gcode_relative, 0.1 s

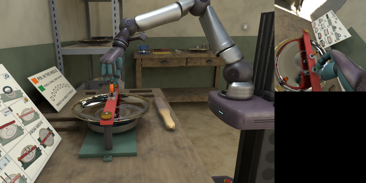R 588 42 968, 0 0 -100, 66 75 0, 8, tips 15 34 124, 24 55 125, 6 59 125, -10 42 59, -22 41 54. Base. Camera 530 814 1147, -5 -96 -28, -100 5 -1

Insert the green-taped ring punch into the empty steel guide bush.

G91 G1 X-0.1 Y-0.1 Z12.3 A0.0 B0.0 C0.0 S36.0
M100 (thumb) 0.0 -5.8 -0.1
M100 (index) -1.1 7.4 -0.2
M100 (middle) 0.0 7.4 -0.2
M100 (ring) 0.0 -2.0 1.0
M100 (little) 0.0 -1.0 2.0
